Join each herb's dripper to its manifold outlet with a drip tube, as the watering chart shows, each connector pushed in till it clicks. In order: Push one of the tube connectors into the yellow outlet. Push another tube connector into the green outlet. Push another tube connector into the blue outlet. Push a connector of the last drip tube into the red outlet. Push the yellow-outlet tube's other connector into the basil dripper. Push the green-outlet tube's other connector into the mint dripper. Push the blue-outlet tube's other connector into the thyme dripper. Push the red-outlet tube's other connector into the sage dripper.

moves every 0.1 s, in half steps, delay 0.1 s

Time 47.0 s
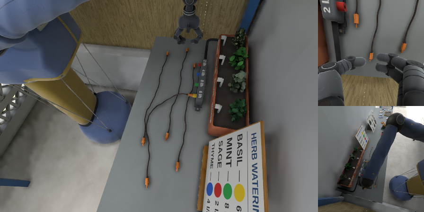C562 R524677448500600500402500520025t500476658i515523660m485523660e467540368

R498500500500500500500
hold
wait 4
R500500500
hold
R498500500
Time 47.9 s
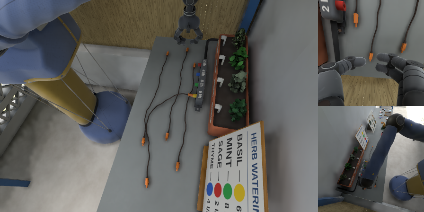C562 R524677448500600500402500520025t500476658i515523660m485523660e468540368

hold
hold
R498516502500504500500
R496532504500508500500
R497552506500510500500
R499560506500510498500
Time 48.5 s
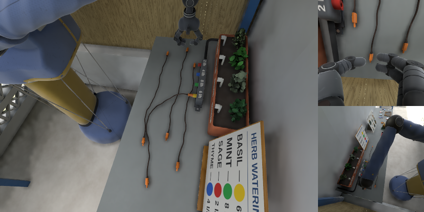C562 R524682449500600500403500524025t500476658i515523660m485523660e469545369

R498558504500506498500
R496546502t500505500i500496500m500496500
R496530502500502500500t500506500i500495500m500495500
R498518502i500495500m500495500
Rt500503500i500495500m500495500
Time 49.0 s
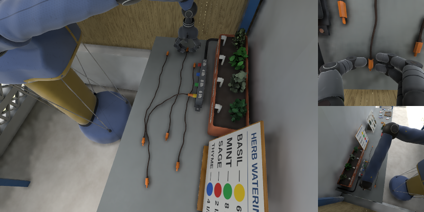C562 R524694449500600500404500529016t500480658i515519660m485519660e471553370

R498504500t500502500i500495500m500495500
Rt500503500i500495500m500495500
Rt500503500i500495500m500495500
Rt500499500i500495500m500500499
Ri500495500m500501500
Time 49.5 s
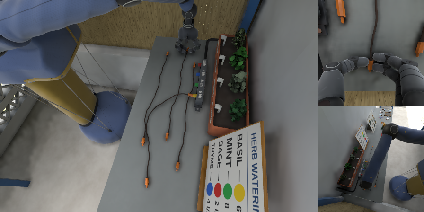C562 R524695449500600500404500529007t500483659i515511660m485514661e471553370

Rt500500499i500498500m500499500
Rt500504499i500499499m500496499
Rt500505498i500499498
Rt500505498i500498498m500495498
Rt500505498i500496498
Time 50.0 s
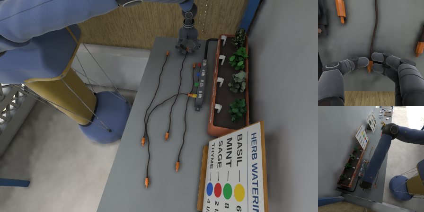C562 R524695449500600500404500529006t500484658i515510660m485513660e471553370

Rm500495498
Rt500506497
Ri500495497m500494497
R498498500t500507496m500493497
R498482500500500498500e496484500
